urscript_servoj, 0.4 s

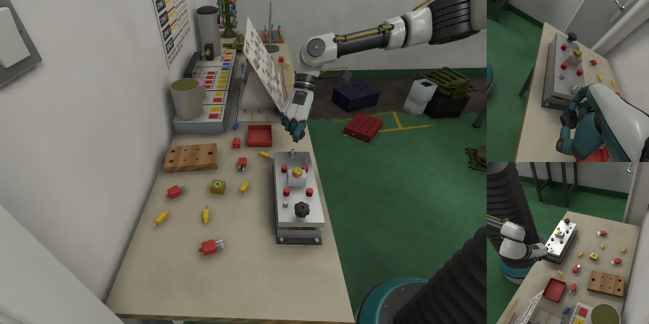R joints 1 58 68 96 -66 -75, 351 -550 78, -1 0 -100, 71 71 0, 15, tips 17 26 106, 18 67 108, 6 45 63, -10 43 56, -22 41 51. Torso joints 443. Base. Camera 696 -2 550, -22 -71 -67, -94 33 -4
servoj([0.0139, 1.0209, 1.1824, 1.6790, -1.1552, -1.3124])
rq_move(215)
set_thumb([0.017, 0.026, 0.106])
set_index([0.018, 0.067, 0.108])
set_middle([0.006, 0.045, 0.063])
set_ring([-0.010, 0.043, 0.056])
set_little([-0.022, 0.041, 0.051])
set_torso([0.443])
set_base([0.000, 0.000, 0.0000])

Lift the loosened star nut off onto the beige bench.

servoj([-0.0253, 0.9257, 1.0680, 1.6370, -0.9244, -1.2287])
rq_move(255)
set_thumb([0.017, 0.032, 0.103])
set_index([0.019, 0.057, 0.104])
set_little([-0.021, 0.041, 0.052])
set_base([0.000, 0.000, -0.0005])
